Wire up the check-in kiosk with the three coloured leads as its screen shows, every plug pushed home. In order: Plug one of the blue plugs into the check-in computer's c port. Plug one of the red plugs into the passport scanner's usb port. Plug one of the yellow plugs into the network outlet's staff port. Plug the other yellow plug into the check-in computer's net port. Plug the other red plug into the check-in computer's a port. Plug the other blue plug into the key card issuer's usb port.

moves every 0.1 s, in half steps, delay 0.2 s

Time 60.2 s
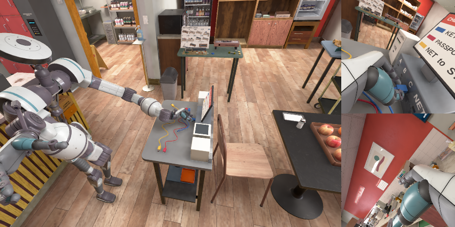C540 R412583307594497466466495406119t521486652i530630654m506630655e385691397 L530734511581556481479497402004t521459653i524426655m509445579e394705568

L518502491504500499500
L513502494
L513504496
L506504499500502500500
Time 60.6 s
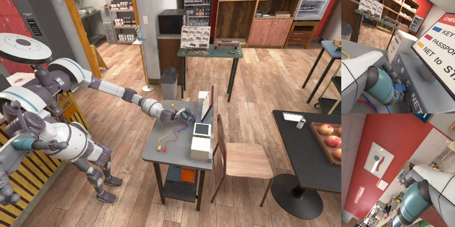C540 R412583307594497466466495406119t521486652i530630654m506630655e385691397 L532734510581556483480500402004t519459653i524425655m509445579e396705565

L500502500500504500500
L500502502
L498500502
L498500500500502500500
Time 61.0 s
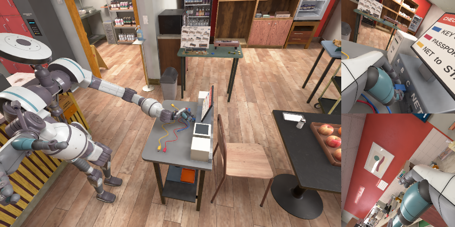C540 R412583307594497466466495406119t521486652i530630654m506630655e385691397 L532734510581556482478500402004t520459653i524426655m509445579e395705566

hold
hold
L502500498
L506500499
hold
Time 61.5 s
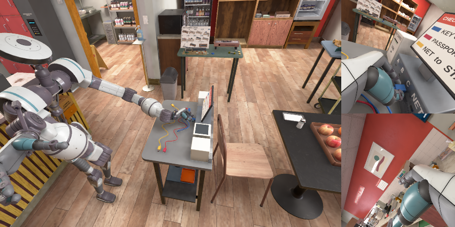C540 R413583307594498466466495406119t521486652i530630654m506630655e385691397 L532734510581556481478500403004t520460653i524426655m509445579e395705566

hold
hold
L502500500t502485496i503517495e503494505
L500500500t501495499i501506499
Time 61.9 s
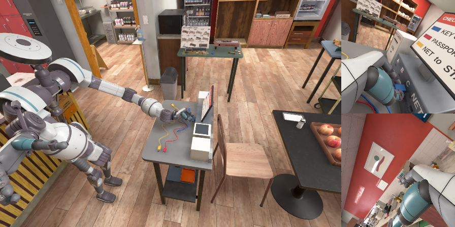C540 R412583307594497466466495406119t521486652i530630654m506630655e385691397 L532734510581556481478500403004t519460653i524426655m509445579e395705566

L500498500t500501500i500499500
L500494500
L498480500t500501500
L492468501500502500500i500500499
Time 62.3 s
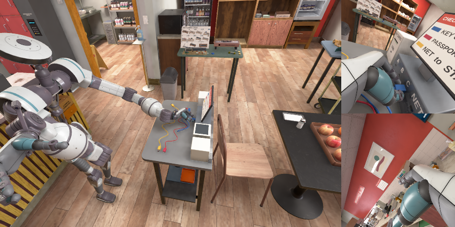C540 R413583307594498466466495406119t521486652i530630654m506630655e385691397 L532734510581556481478500403007t519462653i524424656m509445579e395704567

L480468497500510500500t500503500i499498500
L469480489500520500500t501506500i499493500m500500502
L461490479500530500500t502507500i499492500m500501509e476490561
L456494470500536500500t502504500m500500507e475488565
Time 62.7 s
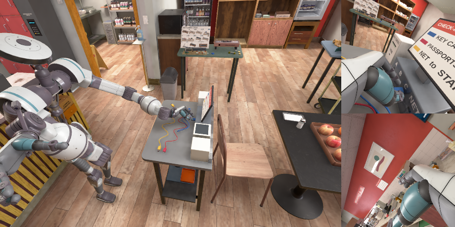C540 R413584307594498466466495406119t521486652i530630654m506630655e385691397 L529728509580556478473500404009t519463653i523423655m509445579e395703570

L453498464500538500500m500500504e473488562
L452502457500538500500m500500503e474488556
L451500455500538500500m500500503
L451502455498540500500
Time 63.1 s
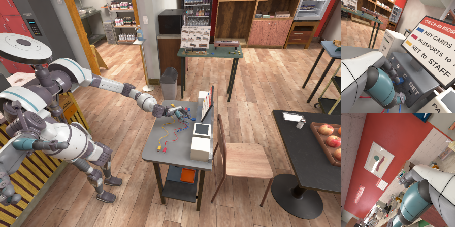C540 R413584307594498466466495406119t521486652i530630654m506630655e385691397 L519727502572556459450500413017t521468653i523416655m509445586e389702582

L451506455498540502500m499500503
L451506453500538502500e485480540
L451508451500538500500m500500503e490478535
L452508449498540500500e493478531
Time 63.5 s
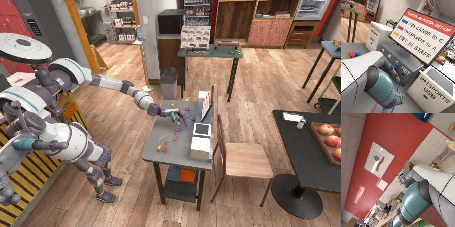C540 R413583307594497466466495406119t521486652i530630654m506630655e385691397 L508728491558556441428500430017t521468653i523416655m509446590e385699592

L451510451498540502500e495478528
L451508451500538502500e500476524
L453510452500538500500e505474519
L456512450500540500500
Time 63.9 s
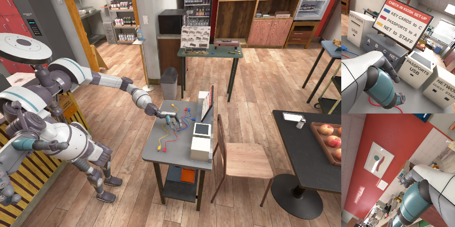C540 R413583307594497466466495406119t521486652i530630654m506630655e385691397 L497729480540556427412500452017t521468653i523416655m509446592e383695598

L457512452498540502500
L458512450498538502500
L459514453500538500500
L461514453500540500500e541444499
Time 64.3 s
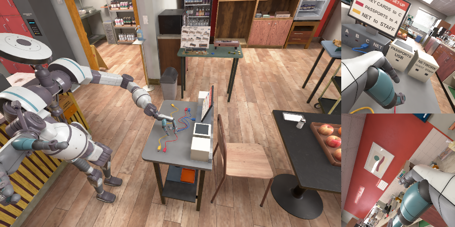C540 R413583307594497466466495406119t521486652i530630654m506630655e385691397 L486732469519556419403500478017t521468653i523416655m509445592e385690601

L465516458500540502500
L468516460500538502500
L475516469500532502500
L484514477500528500500
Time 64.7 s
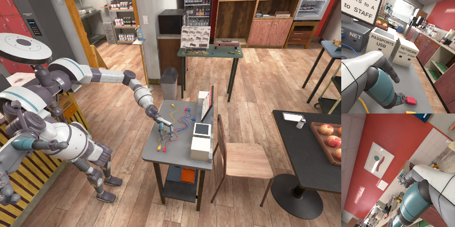C540 R412583307594497466466495406119t521486652i530630654m506630655e385691397 L477735459496556417400500505017t521468653i523416655m509445592e392680600

L490512484502524500500
L497510493502518500500
hold
hold
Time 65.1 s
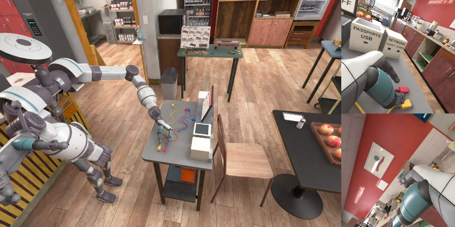C540 R413583307594498466466495406119t521486652i530630654m506630655e385691397 L473738455481556419403500524017t521468653i523416655m509445592e403667596

L500500500
L502498500500502500500
hold
hold
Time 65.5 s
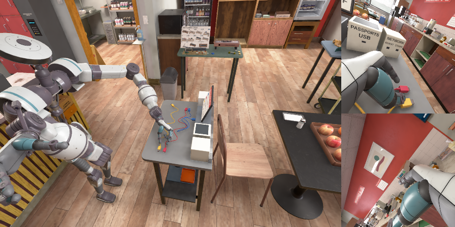C540 R413583307594497466466495406119t521486652i530630654m506630655e385691397 L473738455479556420403500526017t521468653i523416655m509445592e405662594

hold
hold
L502500488t500498500i500502500
L504502474t501494499i501506499m500500499
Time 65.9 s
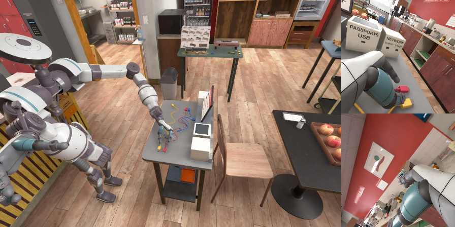C540 R413584307594498466466495406119t521486652i530630654m506630655e385691397 L473738455478556420404500527017t521468653i523416655m509445592e406661593

L508506465500504500500t500498500i500502500m500500501
L510510463t500497499i500504499m499500500
L510514467500504500500t500501500i500499500m500500501
L506522477
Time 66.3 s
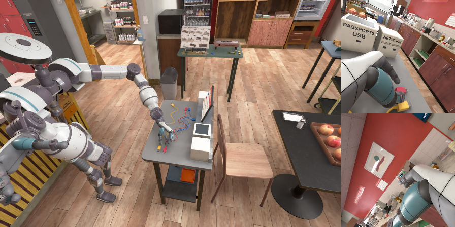C540 R412583307594498466466495406119t521486652i530630654m506630655e385691397 L474739449477556420404500528012t522465653i523419655m509446592e409661590

L506522489500502500500
L501522496
L502516500
L504514501
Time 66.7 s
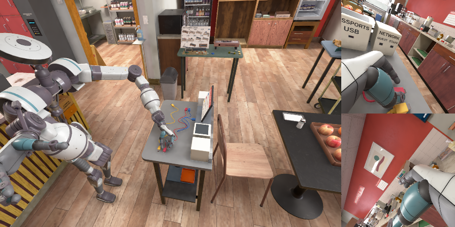C540 R413584307594498466466495406119t521486652i530630654m506630655e385691397 L475743445475556421405500530013t522465653i523419655m509445593e412662583

L504510499
L503510496
hold
Lt497499500
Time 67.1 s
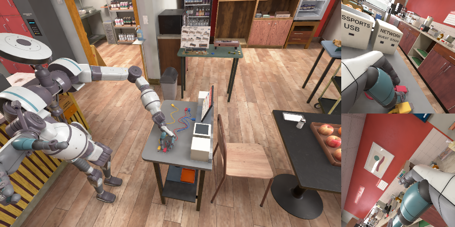C540 R412583307594497466466495406119t521486652i530630654m506630655e385691397 L476746445475556421405500530013t523465653i523419655m509445593e412663582

L500506500t498498500i500502500
Lt498494499i500505499m500500497
L500506498t499491498i501509498m500501496
L501504496500510500500t499487497i502512497
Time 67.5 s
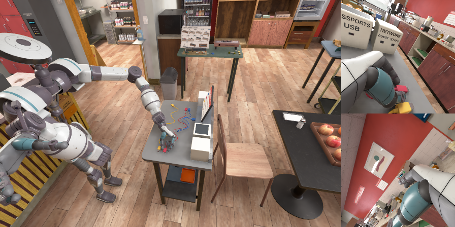C540 R412583307594498466466495406119t521486652i530630654m506630655e385691397 L476746445475555421405500530012t524465653i523419655m509445593e412663581

L503502494500520500500t498489497i501510497m500500496
L505500497502516498500t498490497m500500496
Li501510497m500500496
Lt499492498i501508498m500500496
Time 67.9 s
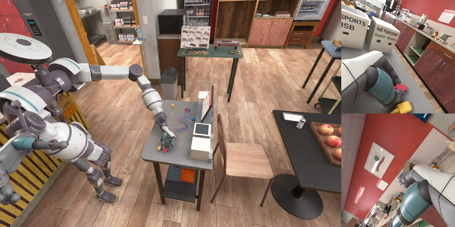C540 R412583307594497466466495406119t521486652i530630654m506630655e385691397 L476746444468555423408500538004t524460652i524424654m509446588e416657577

Lt498491498i501509498m500500496
Lt499490497i502510497m500500496
Li502511497m500500496
Lt499489497m500499497
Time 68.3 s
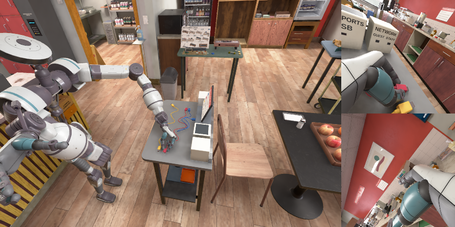C540 R412583307594497466466495406119t521486652i530630654m506630655e385691397 L476746445468556424408500539004t524459652i524424654m509446583e418654575

L500500500
L502488502500494500500
L504478503500486500500t499491498i501509498m500499499
L507474507498478500500t499496499i500505499
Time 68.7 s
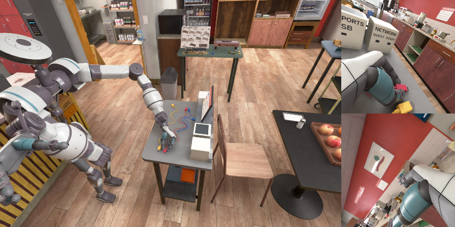C540 R413583307594498466466495406119t521486652i530630654m506630655e385691397 L476746445468556424408500539004t524459652i524424654m509445579e418654575

L506476511498474500500t500496499
L510480516500470502500e432602551
L513480516498470500500t501494499i501506498e431606537
L514484514498470500500t501492498i501508498e431606523
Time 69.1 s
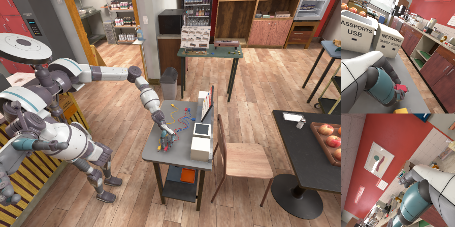C540 R413583307594498466466495406119t521486652i530630654m506630655e385691397 L478741446480556419403500524006t522460653i524424654m509444578e410664584

L515490517498466500500t501490497i501509497e433606511
L517484517498462500500t502489497i502510497e435600499
L519484517498462500500t502489497i502511497
L519486517498462500500t502488497i502512497
